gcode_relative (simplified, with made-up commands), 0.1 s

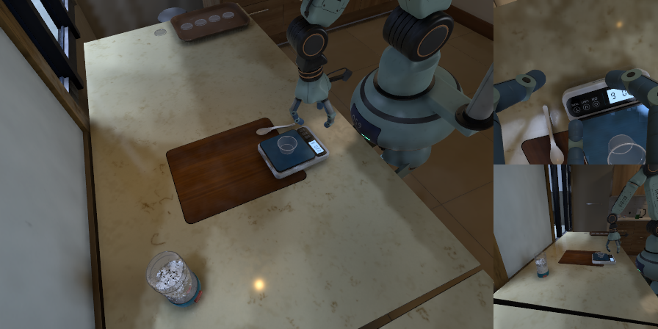R 230 2 79, -19 6 -98, 70 70 -10, 70, tips 0 -43 146, 37 21 146, -38 22 147. Camera 606 503 659, -17 -58 -79, -92 38 -8

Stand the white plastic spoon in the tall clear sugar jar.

G91 G1 X0.3 Y0.4 Z1.5 A-0.2 B-1.5 C0.0 S70.2
